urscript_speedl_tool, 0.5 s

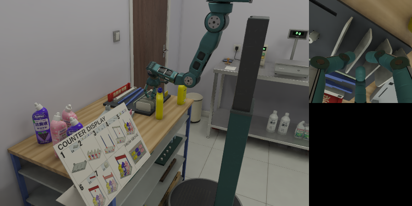R -10 623 1508, -15 99 7, -41 0 -91, 21, tips 0 -19 153, 16 10 153, -16 9 153. Base. Camera 718, 1 41 91, 100 -2 0

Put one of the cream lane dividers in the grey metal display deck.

speedl(in_tool([0.007, 0.000, 0.042, 0.00, -0.02, 0.02]), a=5)
rq_move(218)
set_thumb([0.000, 0.000, 0.000])
set_index([0.000, 0.000, 0.000])
set_middle([0.000, 0.000, 0.000])
set_base([0.000, 0.000, 0.000])
